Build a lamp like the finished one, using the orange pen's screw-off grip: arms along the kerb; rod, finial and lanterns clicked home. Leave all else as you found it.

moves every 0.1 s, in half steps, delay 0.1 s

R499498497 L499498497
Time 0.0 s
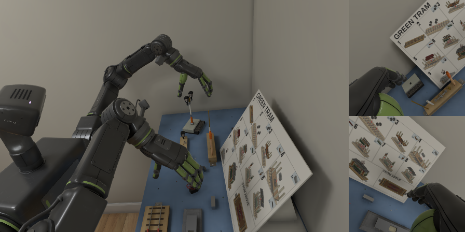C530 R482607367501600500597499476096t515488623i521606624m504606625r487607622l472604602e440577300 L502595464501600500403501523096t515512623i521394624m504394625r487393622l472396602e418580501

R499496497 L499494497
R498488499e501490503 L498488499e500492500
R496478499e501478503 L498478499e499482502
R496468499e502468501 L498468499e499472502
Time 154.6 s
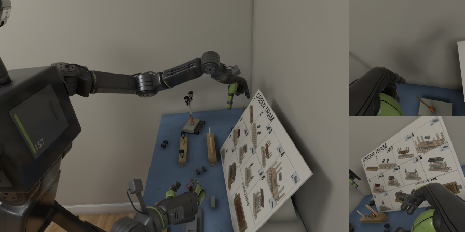C530 R487623373510535593599499490030t515524624i524569625m506569626r490540566l479539559e405601278 L548612470509599494418504443070t515512623i516398625m506457574r490460566l479461559e453587484

hold
L481504497500504500500t500489501i499512500
L462510496500508500500
L437512496501516498500t500485501i500511500e454516551
L417512492503526499500t500488500i500510500
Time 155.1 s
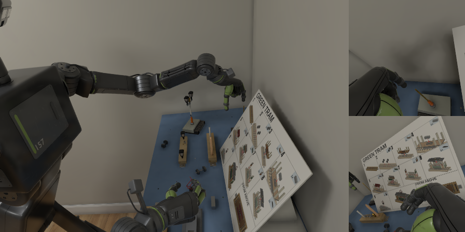C530 R488624373510535593599499490030t515524624i524569625m506569626r490540566l479539559e405601278 L542614469509599494416504446054t515502624i515409625m506457574r490460566l479461559e450589487

L407510489502532501500t500487500i500512500
L407506489502536501500t500487500i500512500
L411504489504538500500t500488500i500511500
L416504489504538500500t500490500i500511500
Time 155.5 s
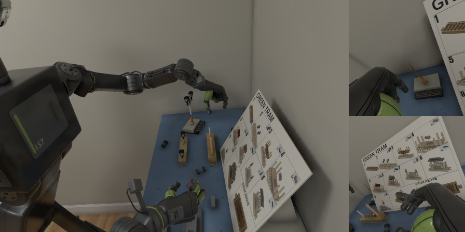C530 R487623373510536593599499490030t515524624i524569625m506569626r490540566l479539559e405601278 L523616468508600494405506469032t515487624i515422625m506457574r490460566l479461559e435591502

L418506490502538501500t500491500i500505500
L419508491502538501500t500499500
L419514491503538499500t500492498i501512497m500500499r500500499l500500499
L421524492504538500500t500497500i500503500m500500501r500501500l500500501
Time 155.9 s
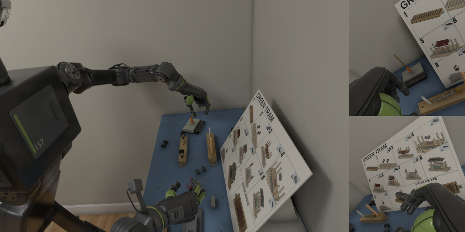C530 R487623373510535593599499490030t515524624i524569625m506569626r490540566l479539559e405601278 L505618466507600495400507497021t515479624i515429626m506457574r490460566l479461559e419583515

L425540489504538502500t501490498i501510498m500500499r500500499l500499500
L434556489502538501500t502478494i503519494m500500497r500500497l500499498
L452570494502534501500t500497500i500503500m500499500r500499500l501500500
L469574496503526499500t499507502i498490502m500500502r500500501l500501501
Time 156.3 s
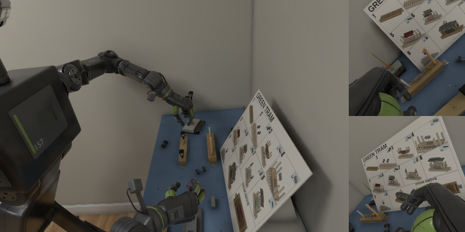C530 R487623373510536593599499490030t515524624i524569625m506569626r490540566l479539559e405601278 L490629464506600497404507526000t516462621i517447622m506457572r490460564l479460558e408567522

L483562498500518500500m500500502l500500501
L491540500500510500500m500500501l500500501
L496518498
L496502498500502500500
